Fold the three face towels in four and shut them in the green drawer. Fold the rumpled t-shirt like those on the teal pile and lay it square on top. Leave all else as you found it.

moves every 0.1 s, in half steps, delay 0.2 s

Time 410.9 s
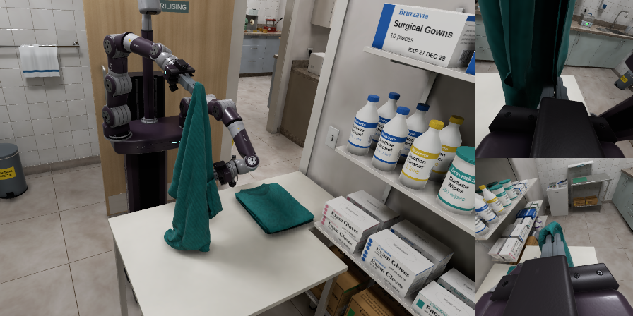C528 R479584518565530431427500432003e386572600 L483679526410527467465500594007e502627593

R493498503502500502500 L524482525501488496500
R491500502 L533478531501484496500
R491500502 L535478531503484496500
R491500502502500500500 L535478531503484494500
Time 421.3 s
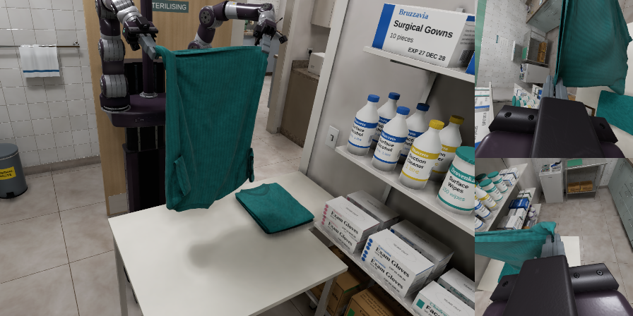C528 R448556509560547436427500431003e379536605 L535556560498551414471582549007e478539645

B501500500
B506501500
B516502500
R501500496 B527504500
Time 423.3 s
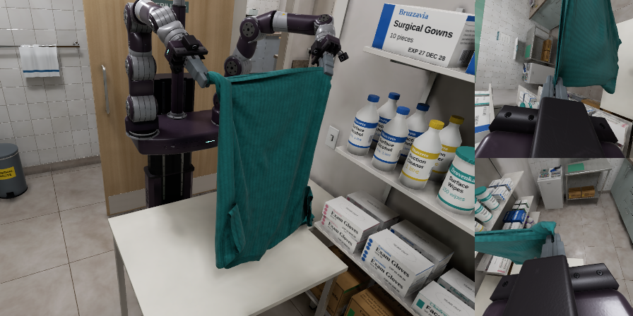C528 R493556451560548436427500432003e424536549 L580556502497551414471582549007e522539588

hold
hold
hold
R501504484 L501504484
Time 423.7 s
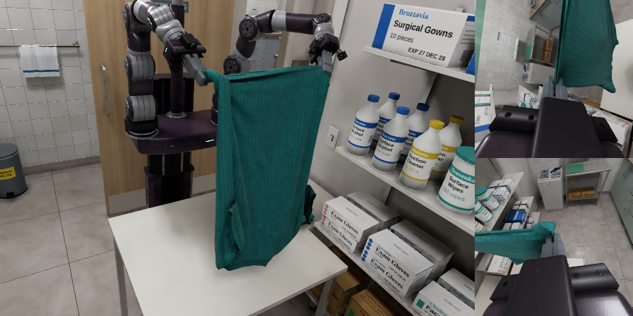C528 R492555452560547435427500432003e424536548 L579556503497550414471582549007e523539587

R501508474 L499510473498500498500
R502516458498500498500 L500516459496498497500
R502520445496500497500 L502520445496498497500
R502522435496500497500 L504522436496498497500
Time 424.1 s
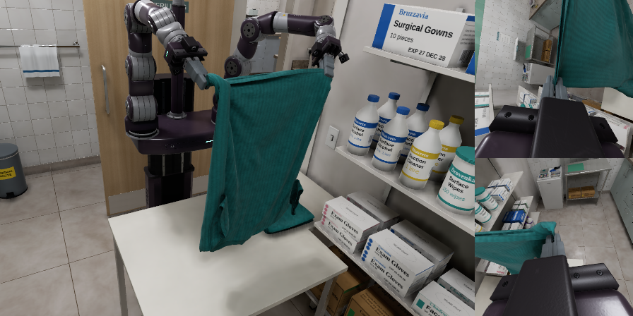C528 R494557447560548436427500432003e426536543 L580558498497550413472583549007e525540585

R505522432496500497500 L504522434496498497500
R504524434 L502522433496498497500
R504522438496500497500 L502520437494498497500
R503520440 L501520439494498497500
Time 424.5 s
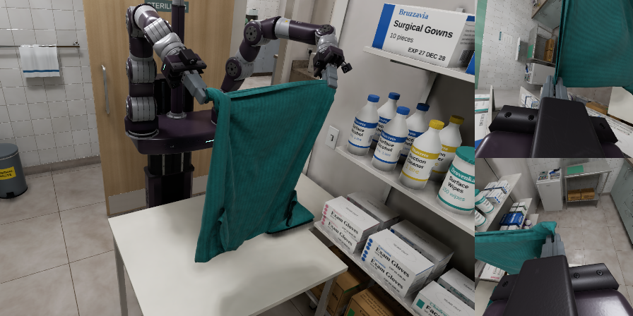C528 R495563432561546435427500432003e431538531 L581563484499549413473584547007e529543577

R505520442496500497500 L503520442495496495500
R506520444496500497500 L504522444
R506522446496502497500 L506522446496498497500
R507522450496502497500 L507522452494498497500
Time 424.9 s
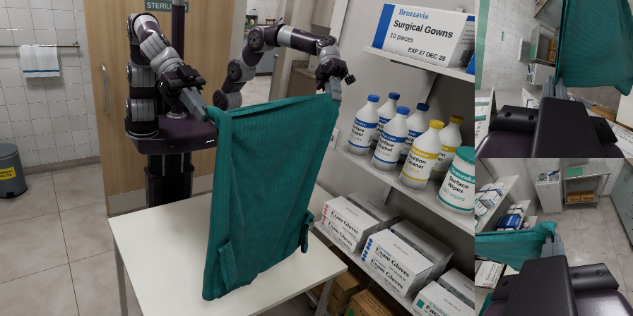C528 R496568419561544435427500431003e435543519 L582568470502546411474586544007e533547569

R508522457496500497500 L508522459494498497500
R508522467 L511522465496498497500
R509524473496500497500 L511524472496498497500
R513526476 L512524478
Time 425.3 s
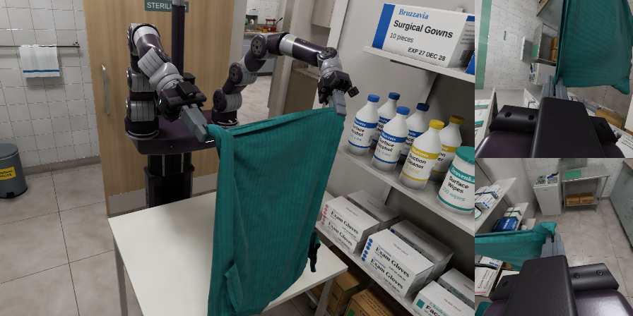C528 R499574407562542434427500432003e438548510 L584574459504544410475587542007e536552562

R512526478498500498500 L512528480
R512530480498500498500 L512530480496500499500
R512532482 L512532482
R511532484 L511532484498500498500
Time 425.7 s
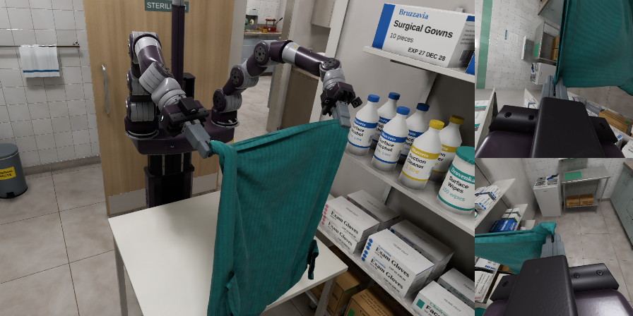C528 R501579402562541433427500432003e440551506 L586579454505543410476588541007e538555559

R511532484498500498500 L511532484
R509532485 L511532486
R509532485 L508532487498498500500
R507530487498500500500 L507530487
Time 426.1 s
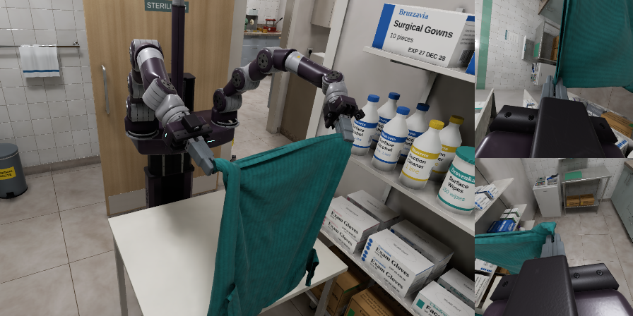C528 R504587398563540433427500432003e442556501 L589587449505542409477589540007e541560555

R506528491 L506528489498500500500
R503524494498500498500 L505526493
R503522496 L505522497498500498500
R500518498 L500518500
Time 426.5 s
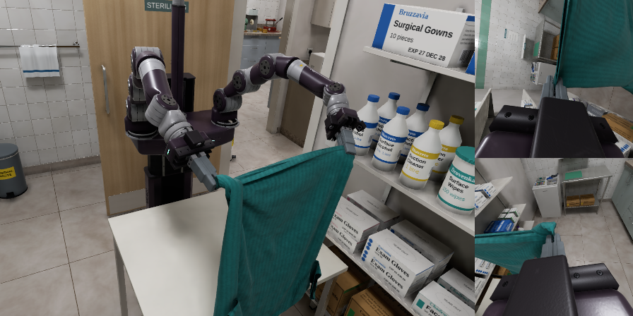C528 R506594394563539433427500432003e444560497 L591594445505541409476589539007e544565551

R499514504 L497514504
R494512511504500499500 L494512511502500502500
R488510520508500500500 L488510520505500505500
R482508529510498502500 L482508529506500503500
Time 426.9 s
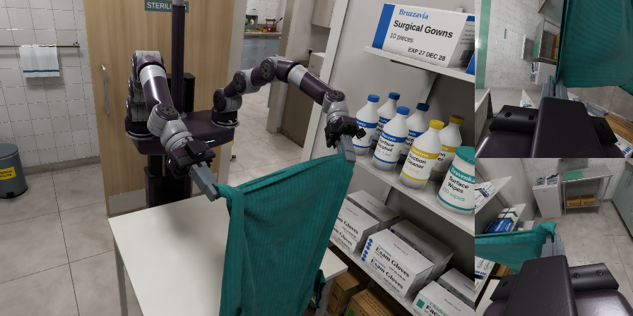C528 R507599393563539433427501432003e444561496 L592599444506541409477589539007e544566551

R479508537510498502500 L479508537506500503500
R474508542510500502500 L476508542506500503500
R471508545510500502500 L473506546507500503500
R470508549510498502500 L470506549507500505500
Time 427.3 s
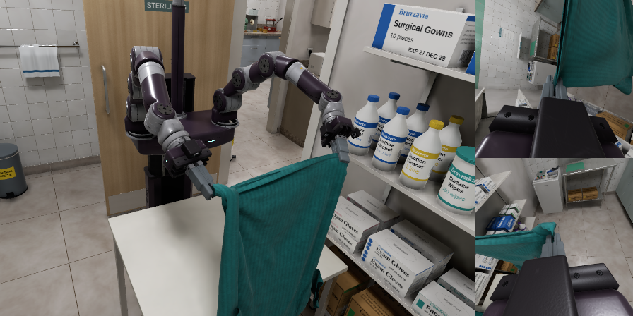C528 R503602399563544436427505432003e442557500 L588602450505545411474587542007e541561555

R468508551510498502500 L468508551507502505500
R468508553512498502500 L468506553507502503500
R470508553512500502500 L470508553507500503500
R468510551510500502500 L470510551507500503500
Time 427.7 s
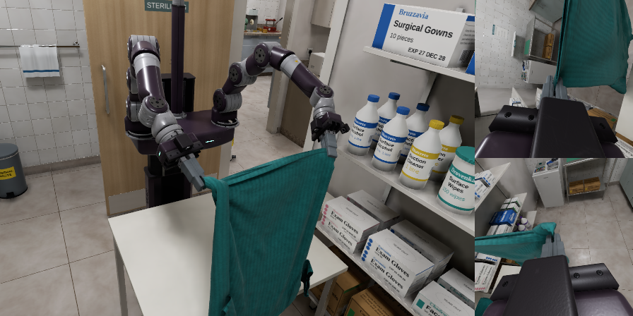C528 R497604409563549440428509432003e438551507 L582604460503549413472584546007e536554562

R470512549510498502500 L470512549505500505500
R471514547512498500500 L471514547505502505500
R473516546510498500500 L471516545507502503500
R473520546510498502500 L473518546507500503500
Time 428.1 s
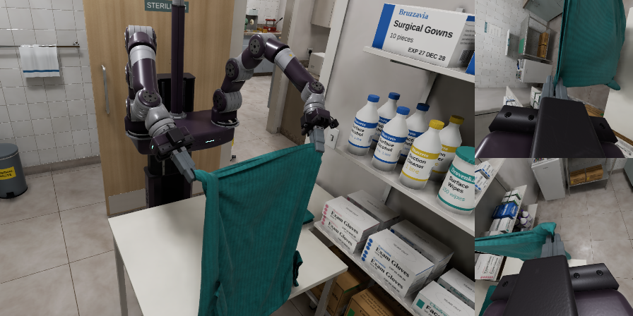C528 R491606420563554444428513432003e434546513 L576606471502553415469581550007e531549569

R471522547510498502500 L473520546507500503500
R470524549510498502500 L471524547507502503500
R470526549510498502500 L470526549507502505500
R471526547510498502500 L470526549507500505500
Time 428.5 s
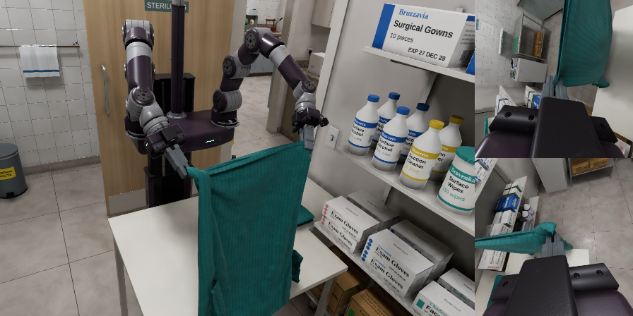C528 R485611429563559449428517432003e431544519 L570611481500557418468578554007e527546574

R470528549512498500500 L470530549507500503500
R470530549512498500500 L470530549506500503500
R470532549510498502500 L471530547505500505500
R473532548510496502500 L471530547507502503500
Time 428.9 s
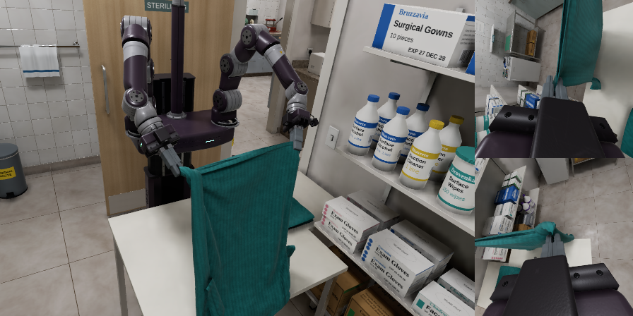C528 R479617440563563454429522433003e429542523 L564617491499561421465574557007e524544579

R473530548510498502500 L473532548507502503500
R473532548510498502500e493494505 L473532546507500503500
R473532546510498502500e491496502 L473532546506500503500
R473532544510498500500e492500500 L473532544506500503500
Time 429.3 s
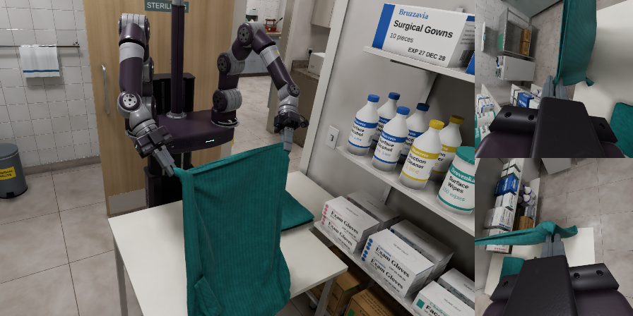C528 R474623448563566459430525433003e427542525 L559624500497564423464571560007e522543582

R473532544508498500500e492502500 L473534544505500505500
R474532542508496501500e493502497 L474532542506500503500
R476534542508496501500e493504495 L476534542504500503500
R476536542508498501500e493506493 L476536542504502503500e504500503
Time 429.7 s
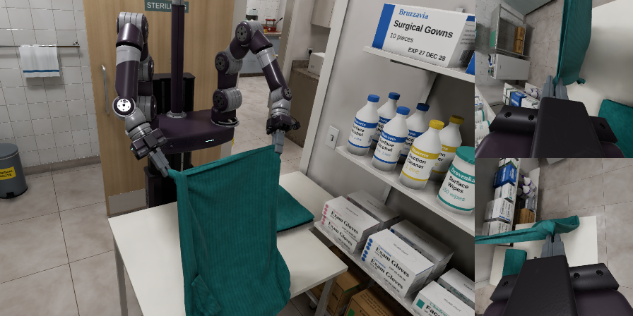C528 R467632459563569465431530434003e425541526 L552632510495567426461567563007e519543585

R476536540508498501500e492506490 L476536542506500503500e506498499
R476536540510498502500e492506488 L476538540506500503500e509500498
R476536540510498502500e490508488 L474538540504500503500e511504498
R476536542508498501500 L474536542504500503500
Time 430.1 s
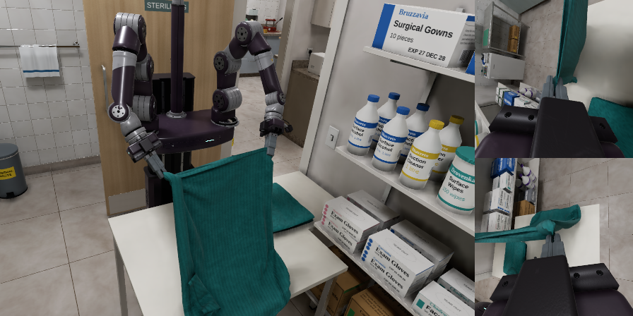C528 R462640467563572471432533434003e423542524 L547640519494569428460565565007e520544586

R476534540508498501500 L476536540506500503500
R482526533506498501500 L482528533
R488518522504498501500 L487518524
R493508513 L492508513502502500500
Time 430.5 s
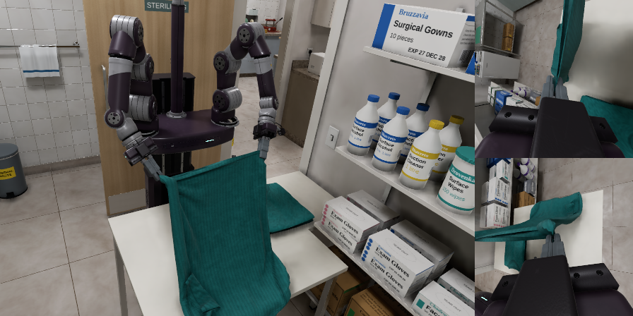C528 R457648476562574476433536435003e421544521 L542648527493571430459562567007e522545586

hold
hold
R500500500
hold
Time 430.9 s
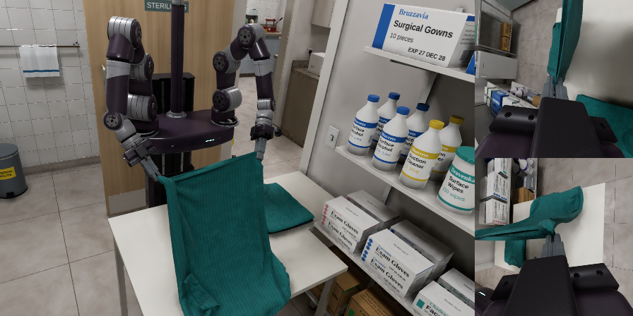C528 R456650478562575477433536435003e421544521 L541650529492571430460562568007e522546586

hold
hold
L502498502
hold
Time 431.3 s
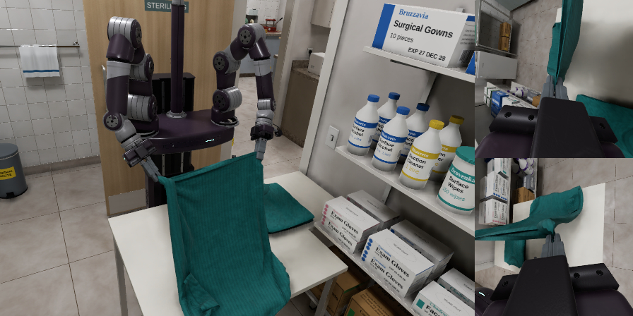C528 R456650478562575477433536435003e421545521 L541650529492572431460561568007e522546586

hold
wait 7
R500498500 L502500502 B499500500
R500498498 L502500500 B498500500
R500498498 L502498498 B497500500
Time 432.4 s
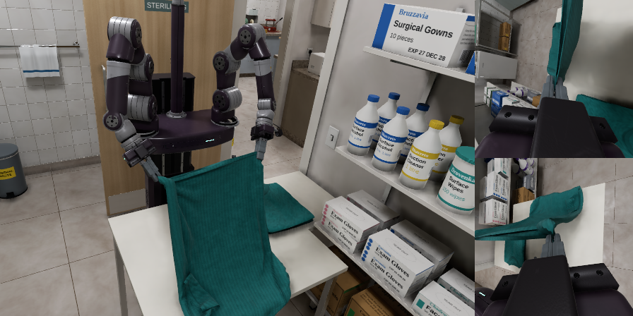C528 R456650478562575477433536435003e421545521 L541650529492572431460561568007e522546586

R503498496 L503498496 B497500500
R503498494 L503498494 B496500500
R503498493 L503498493 B495500500
R504498491 L506498491 B494500500
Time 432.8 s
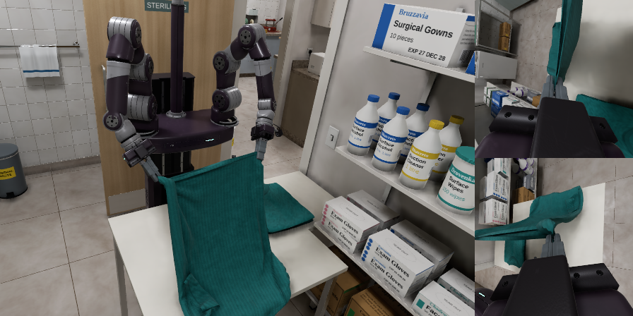C528 R456650478562575477433536435003e421545521 L541650529492572431460561568007e522546586

R506498491 L506498491 B493500500
R506498489 L506498489 B492500500
R507498487 L508498487 B491500500
R508498487 L508498487 B491500500
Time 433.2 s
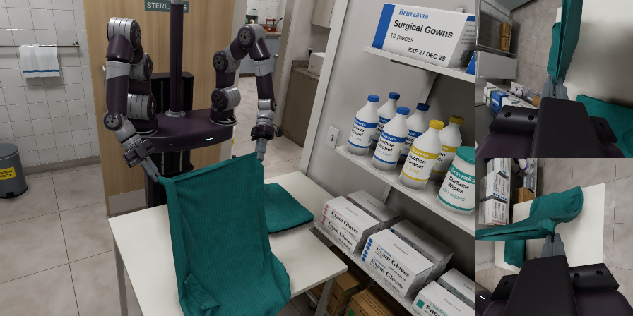C528 R456650477562575477433536435003e420545522 L541650529492572431459561568007e522546587

R509498485 L508498487 B490500500
R509498483 L511498484 B489500500
R509498483 L512498482 B489500501
R510496481 L511498484 B489500501
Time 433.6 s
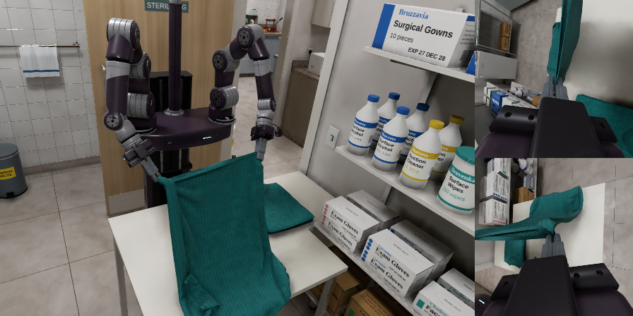C528 R456650477562575477433536435003e419546524 L541650529492572431460561568007e521547589

R510498479 L512498482 B488500500
R512498478 L512498478 B486500500
R512498478 L512496478 B486500500
R512496480 L514496480 B486500500
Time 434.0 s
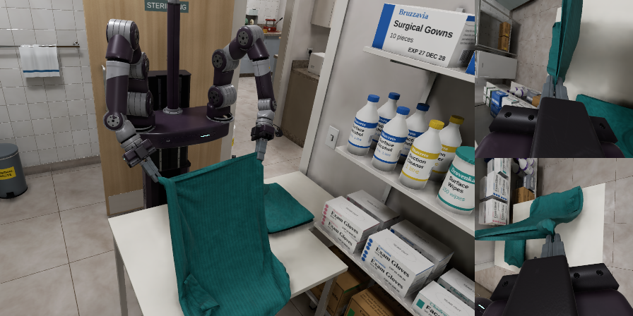C528 R456650477562575477433536435003e417547526 L542650528492572431460561568007e521548591

R512498478 L514498478 B485500500
R515498474 L515498474 B484500500
R515498476 L515498476 B484501500
R513496474 L515498476 B484501500
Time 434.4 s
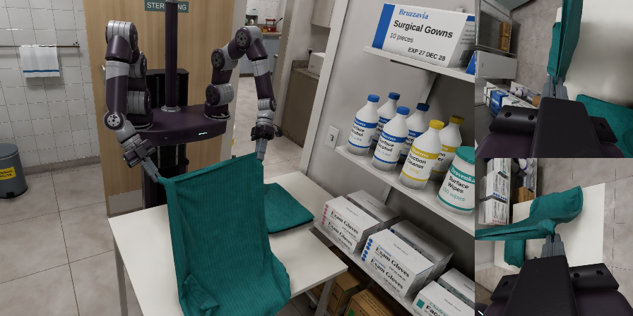C528 R456650477562575478433536435003e416549528 L541650528492572431459561568007e520549593

R515496474 L517498475 B484500501
R515498474 L517498473 B483500501
R513498472 L515496472 B483500500
R515496472 L515496474 B483500500
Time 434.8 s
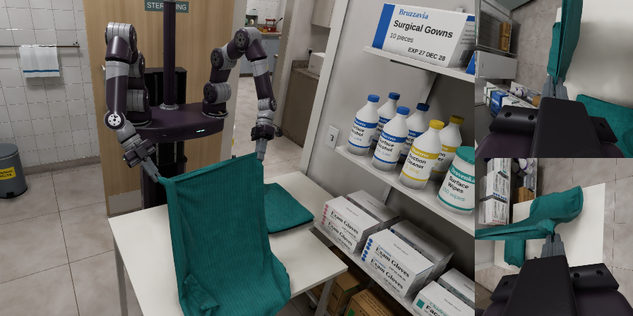C528 R456650477562575478433536435003e414551531 L542650529492572431459561568007e519551596

R515498472 L515498474 B483500500
R515498472 L517498473 B483500500
R515498472 L517498473 B483500500
R515498472 L517496473 B483500501
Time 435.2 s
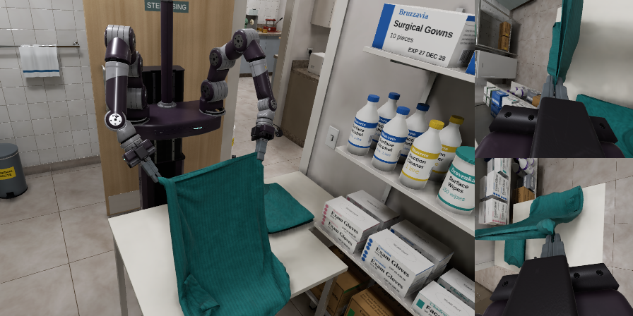C528 R456650477562575478433536435003e412553534 L541650528492572431459561568007e517553598

R515498472 L517498473 B482500501
R515496472 L517498473 B483500500
R515496474 L515496474 B483500500
R515498472 L515496472 B483500500
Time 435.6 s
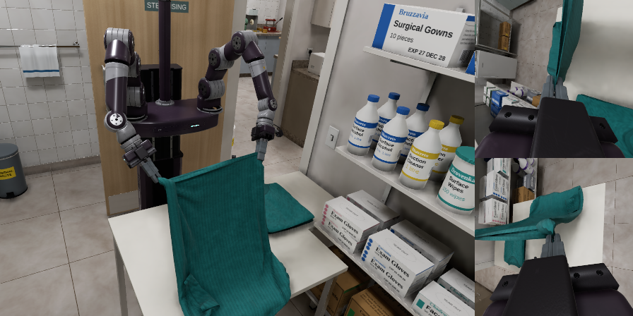C528 R456650477563575478433536435003e411556536 L542650528492572431459561568007e516555601

R515498472 L515498472 B483500500
R515498474 L517498475 B484500500
R515496474 L517498477 B484500500
R515496474 L515496476 B484500500
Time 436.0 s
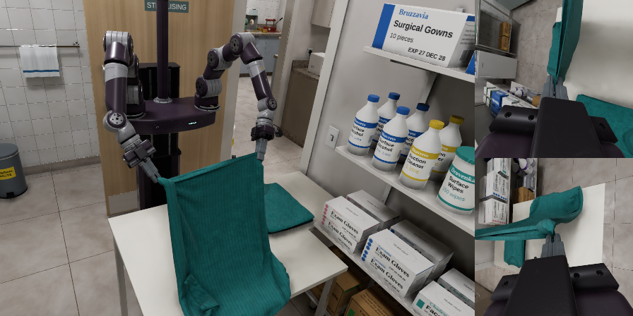C528 R456650477563575478433537435003e409558538 L541650528492572431459561568007e514557603

R513498476 L515496476 B484501500
R512498478 L512496478 B485501501
R512498478 L512498478 B486500501
R514498478500502500500 L514498478 B487500500
